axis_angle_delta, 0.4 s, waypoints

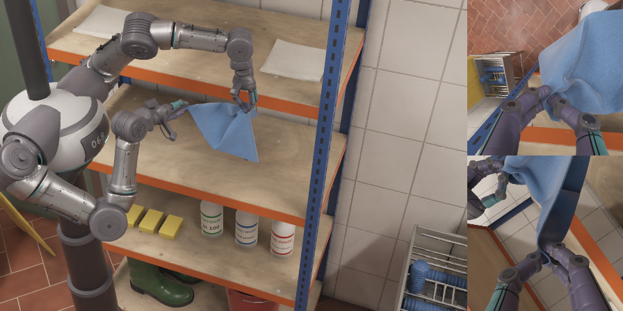R 278 139 1451, 35 91 -22, -50 -2 -86, 0, tips 0 -2 97, 8 1 98, -8 0 97. L 416 198 1440, 12 -1 -99, -98 12 -12, 0, tips 0 7 96, 8 0 97, -8 -2 98. Camera 796 -934 2342, -26 70 -66, 94 35 1

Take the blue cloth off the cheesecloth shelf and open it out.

right position: 1.0 -2.8 4.0; rotation: -0.07 0.91 -0.41 39.0; gripper: 0.1; thumb: 0.0 1.7 -1.1; index: 0.0 -1.4 -0.8; middle: 0.0 -1.3 -0.7
left position: 0.1 -1.6 -2.0; rotation: -0.30 -0.95 0.00 4.4; gripper: 0.1; thumb: 0.0 -1.5 -0.9; index: 0.0 1.1 -0.7; middle: 0.0 1.3 -0.7
